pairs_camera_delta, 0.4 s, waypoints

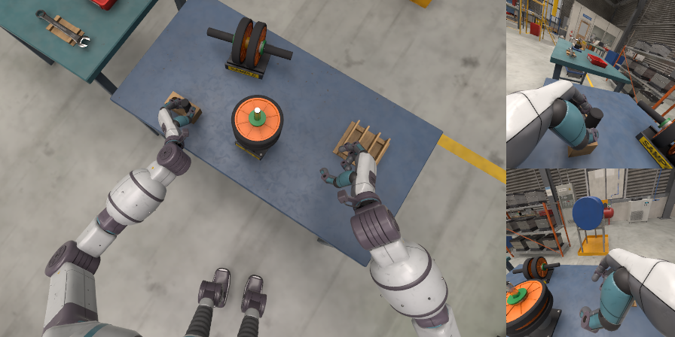R 230 -23 864, -46 -24 86, 64 -75 13, 41, tips 22 16 146, 22 100 148, 8 55 93. L -247 -229 1127, 44 -57 69, 84 53 -10, 22, tips 22 -38 152, 30 -80 154, 6 -81 154. Camera 1154, -1 -18 -98

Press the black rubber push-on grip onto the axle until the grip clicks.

R: position x=+0 y=+0 z=+0 thumb thumb_x=+0 thumb_y=+0 thumb_z=+0 middle middle_x=+0 middle_y=+0 middle_z=+0 | L: position x=+0 y=-2 z=-11 grip=-15 thumb thumb_x=+3 thumb_y=-26 thumb_z=-9 index index_x=+0 index_y=+17 index_z=-6 middle middle_x=+0 middle_y=+10 middle_z=-4
